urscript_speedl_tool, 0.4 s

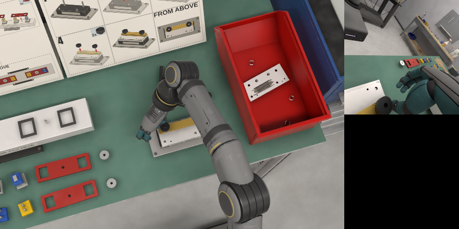R -38 1190 327, 0 100 0, -73 0 -68, 24, tips 11 26 103, 20 62 105, 5 62 105. Base. Camera 1264, 1 95 30, 100 -1 0

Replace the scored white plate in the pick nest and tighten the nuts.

speedl(in_tool([0.037, -0.036, 0.001, 0.01, 0.00, -0.85]), a=5)
rq_move(137)
set_thumb([0.003, -0.018, 0.000])
set_index([0.000, 0.000, 0.000])
set_middle([0.000, 0.000, 0.000])
set_base([0.000, 0.000, 0.000])
